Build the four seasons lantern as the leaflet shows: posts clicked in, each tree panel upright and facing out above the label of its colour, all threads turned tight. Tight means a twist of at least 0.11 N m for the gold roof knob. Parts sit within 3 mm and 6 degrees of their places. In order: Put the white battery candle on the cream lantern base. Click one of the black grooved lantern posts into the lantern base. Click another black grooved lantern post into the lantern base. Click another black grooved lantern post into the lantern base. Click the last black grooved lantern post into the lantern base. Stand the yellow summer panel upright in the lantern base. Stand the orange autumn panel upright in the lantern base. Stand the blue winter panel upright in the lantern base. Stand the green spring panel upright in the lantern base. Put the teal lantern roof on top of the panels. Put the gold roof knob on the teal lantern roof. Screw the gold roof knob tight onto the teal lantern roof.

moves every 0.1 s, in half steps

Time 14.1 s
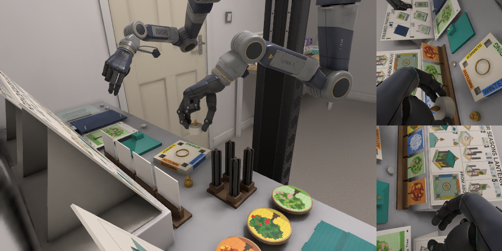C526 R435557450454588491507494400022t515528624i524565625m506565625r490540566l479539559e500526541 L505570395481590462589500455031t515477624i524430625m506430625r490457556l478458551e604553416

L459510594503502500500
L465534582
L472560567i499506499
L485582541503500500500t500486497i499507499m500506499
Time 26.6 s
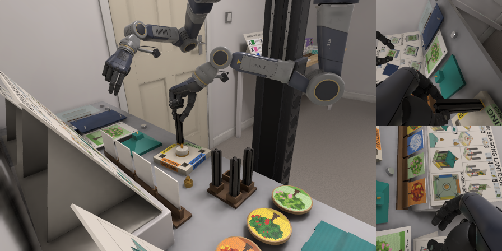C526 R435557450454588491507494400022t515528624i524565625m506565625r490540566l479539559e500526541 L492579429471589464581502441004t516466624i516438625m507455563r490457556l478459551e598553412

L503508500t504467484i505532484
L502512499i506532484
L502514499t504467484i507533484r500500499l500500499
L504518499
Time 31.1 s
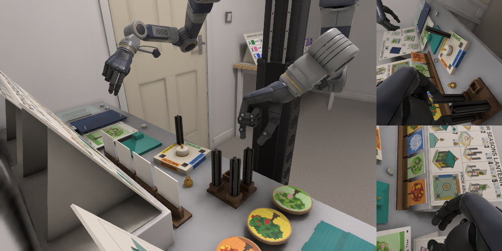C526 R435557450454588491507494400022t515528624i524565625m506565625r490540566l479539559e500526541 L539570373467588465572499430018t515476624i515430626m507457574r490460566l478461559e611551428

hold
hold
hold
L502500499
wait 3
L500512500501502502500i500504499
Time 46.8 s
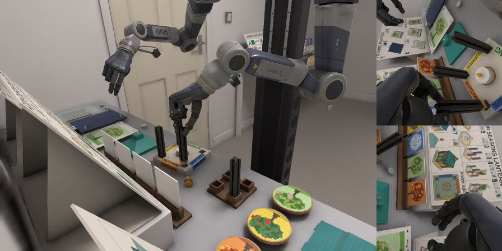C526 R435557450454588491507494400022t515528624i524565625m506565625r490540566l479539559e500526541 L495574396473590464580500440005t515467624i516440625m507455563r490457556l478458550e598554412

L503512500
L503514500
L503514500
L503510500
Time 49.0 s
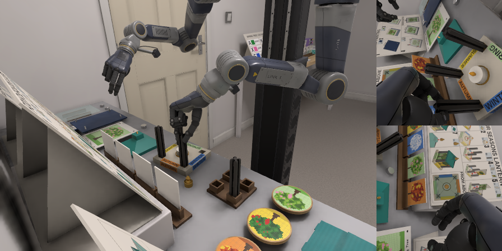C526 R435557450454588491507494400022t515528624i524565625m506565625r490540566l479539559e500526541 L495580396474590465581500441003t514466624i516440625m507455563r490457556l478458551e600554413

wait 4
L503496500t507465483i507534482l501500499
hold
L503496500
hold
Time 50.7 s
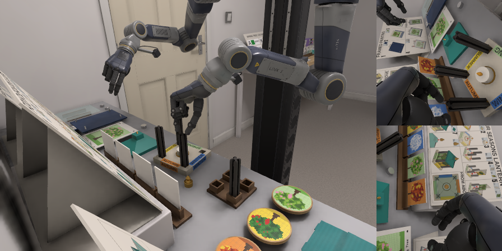C526 R435557450454588491507494400022t515528624i524565625m506565625r490540566l479539559e500526541 L498571394473590465580500440012t515472624i515434626m507456563r490458556l478459551e598554412

L566470440498512501500i500496500m500501508r500502507l501502506
L576488431497510500500t500501500l500501503
L581498427497510500500m500500505r500500504
L579498426500510500500r500500502l500500502
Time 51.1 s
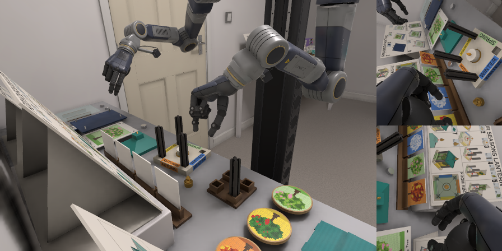C526 R435557450454588491507494400022t515528624i524565625m506565625r490540566l479539559e500526541 L513567379470589465575500433019t515477624i515430626m507457571r490459563l478461556e601554416

L578500427500508500500m500500502r500500502
L574502432498508501500m500500502
L557512449497508500500r500500502l500500502
L535520470499506498500
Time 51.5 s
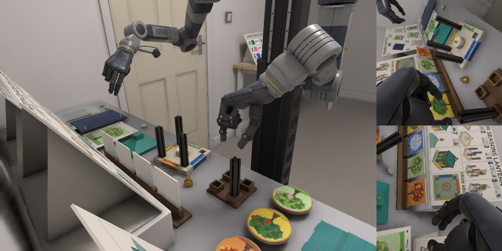C526 R435557450454588491507494400022t515528624i524565625m506565625r490540566l479539559e500526541 L527568365466588467570500429019t515477624i515430626m507457574r490459565l478461558e600554416

L517514486
Ll501500501
hold
hold
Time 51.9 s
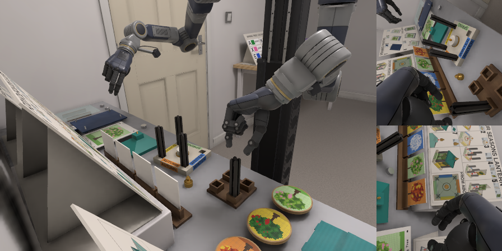C526 R435557450454588491507494400022t515528624i524565625m506565625r490540566l479539559e500526541 L529570363467588467569499428019t515477624i515430626m507457574r490459566l479461560e600554416

hold
L503500500
hold
L502502499
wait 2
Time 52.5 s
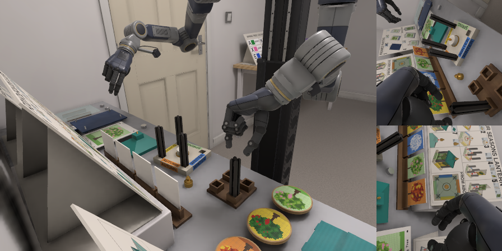C526 R435557450454588491507494400022t515528624i524565625m506565625r490540566l479539559e500526541 L529570363467588467569499428019t515477624i515430626m507457574r490459566l479461560e600554416

hold
L500510500t500497499i500504499
L497522500500500503500t501490498i501510498m500500499r500500498l500500498
L496530498t500496499i500504499m499500500r500500499l500500499
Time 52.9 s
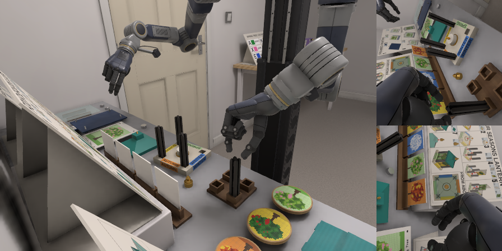C526 R435557450454588491507494400022t515528624i524565625m506565625r490540566l479539559e500526541 L528573363466588467569500428010t515472623i516436624m507457573r490459566l479461559e600554416

L496532495t501490498i501510498m500500498r500500498l500500498
L499528496t500504501i499496501m500500501r500500501l500500501
L500522497
L502512499i499493502
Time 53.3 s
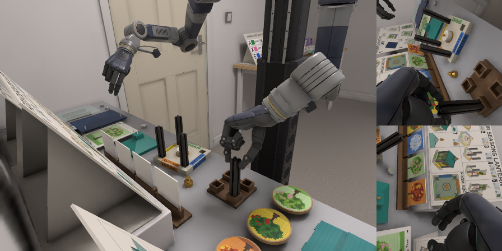C526 R435557450454588491507494400022t515528624i524565625m506565625r490540566l479539559e500526541 L527579362466588467569500428013t515473624i515434625m507457574r490459566l479461559e601553417

Li500497501
Li500499500
hold
L502500499t500496500i500506499
Li500505500
L502500499t500496500
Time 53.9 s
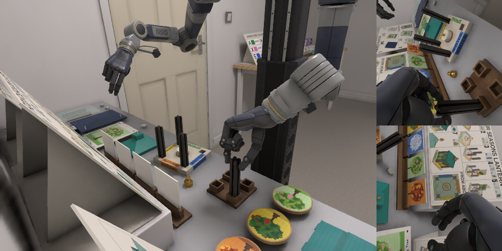C526 R435557450454588491507494400022t515528624i524565625m506565625r490540566l479539559e500526541 L527579362466588467569500428010t515472624i515436625m507457574r490459566l479461559e601553417

Lt500496500i500504500
Li500505500
Lt499497500i500505500
Lt500499499i500502499
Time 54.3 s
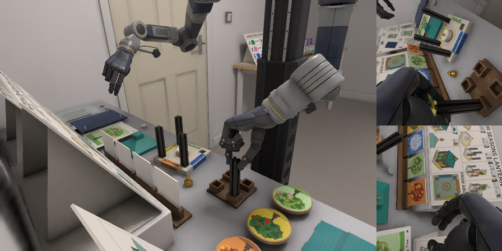C526 R435557450454588491507494400022t515528624i524565625m506565625r490540566l479539559e500526541 L527579361466588467569500428006t515470624i515439626m507457574r490459566l479461559e601553417

Lt500494498i501506497m500500498r500500498l500500499
L503498500t502488497i502510496m500500497r500500497l501500497
L503482500t502487496i502511496
L500464507500498500500m500500497r500500497
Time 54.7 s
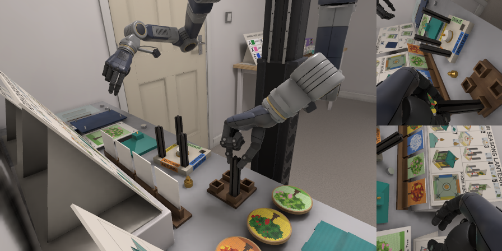C526 R435557450454588491507494400022t515528624i524565625m506565625r490540566l479539559e500526541 L527578361466588467569500428005t515468624i516440625m507457572r490459564l479461557e600554417

L491462531500496500500t501488497m500500497r500500497l500500498
L482470560500496500500t501489497m500500497l500500498
L477484581500494500500m500500497r500500497l500500498
L472498591501494502500m500500497l501499498
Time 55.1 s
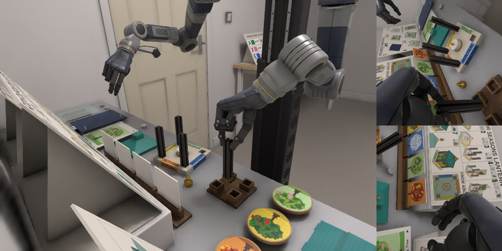C526 R435557450454588491507494400022t515528624i524565625m506565625r490540566l479539559e500526541 L523572373468588466572499431005t515468624i516440625m507456568r490460561l479461555e605553421

L472502594501494502500m500500497r500500497l500499498
L471502593500494500500
L471502593498494501500m500500497r500499498l500499498
L472504591500494503500
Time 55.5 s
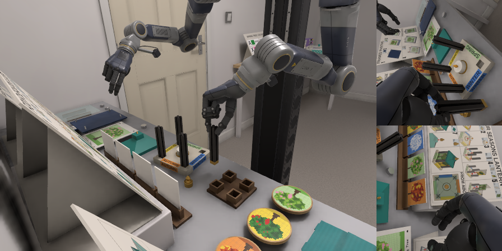C526 R435557450454588491507494400022t515528624i524565625m506565625r490540566l479539559e500526541 L517572394469588464575499434005t515468624i516440625m507456565r490459558l479459552e614551425

L474504590501494502500
L474502588501494502500m500499499r499499499l500499499
L479500570501494502500
L488500548
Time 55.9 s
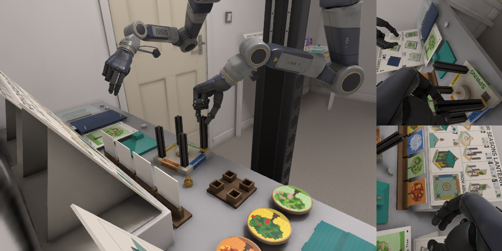C526 R435557450454588491507494400022t515528624i524565625m506565625r490540566l479539559e500526541 L511573412470588463578500438005t515468624i516440625m507456563r490458557l478458551e617551423

L496500525r500499499
hold
hold
hold
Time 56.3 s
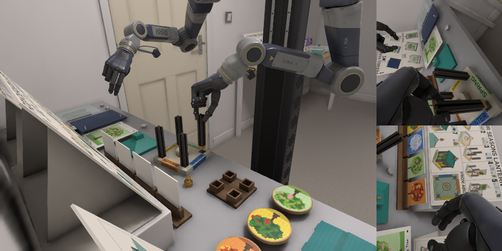C526 R435557450454588491507494400022t515528624i524565625m506565625r490540566l479539559e500526541 L510573415470588463579500438005t515468624i516440625m507455563r490457556l478458551e616551422

hold
L502502499498496501500
L502506499498492501500
L503508500498490501500
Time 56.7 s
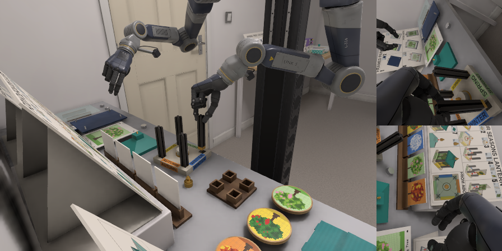C526 R435557450454588491507494400022t515528624i524565625m506565625r490540566l479539559e500526541 L510574415471588461580500441005t515468624i516440625m507455563r490457556l478458551e617551422

L503508500498492501500
L503510500500494500500
L502512499
L502512499500500500500
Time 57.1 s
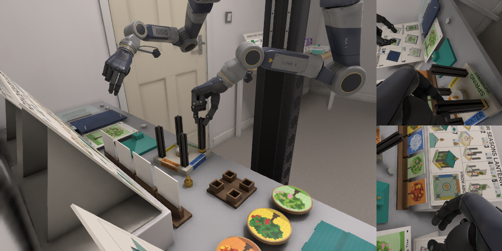C526 R435557450454588491507494400022t515528624i524565625m506565625r490540566l479539559e500526541 L510576415473587460583500444005t515468624i516440625m507455563r490457556l478458551e618551423

L503512500
hold
hold
hold
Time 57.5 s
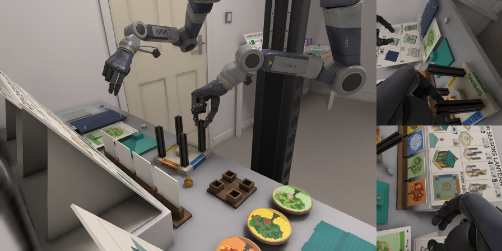C526 R435557450454588491507494400022t515528624i524565625m506565625r490540566l479539559e500526541 L510578415473587460583500444005t515468624i516440625m507455563r490457556l478458551e618551423

L503504500t503479493i503519493m500500501r500500501l500501501
L503508500t504468486i505529486
L503512498t505466484i506531484
L503514498i507532483m500500499r500499499
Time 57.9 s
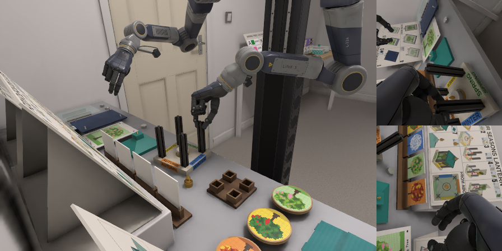C526 R435557450454588491507494400022t515528624i524565625m506565625r490540566l479539559e500526541 L510579415472587460583501444003t515466623i516440625m507455564r490457557l478459552e619550423

L503518498l500499499
L503522498
hold
Lt506468485i507532483
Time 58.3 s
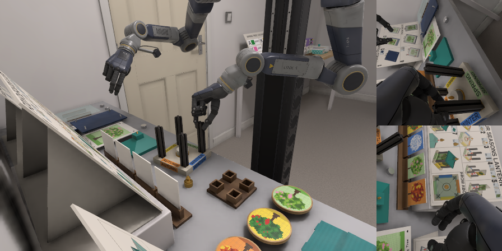C526 R436557450454588491507494400022t515528624i524565625m506565625r490540566l479539559e500526541 L510580415472587460583501444003t513466623i516441624m507456563r490457556l478458551e619550424

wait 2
L503508498
L504500499
L502498499
L502496499
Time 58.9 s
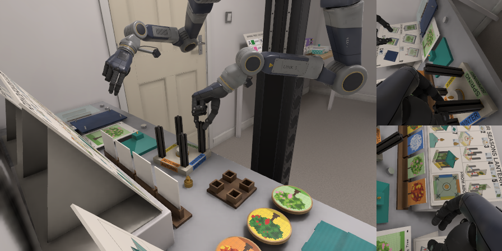C526 R435557450454588491507494400022t515528624i524565625m506565625r490540566l479539559e500526541 L510580415473587460583500444003t514467624i516441624m507456563r490457556l478458551e619550423

hold
hold
L502498499t503475490i505525489
R505498496 L502500499t501491497i501509497
R513502481500504500500 Lt500501500i500499500
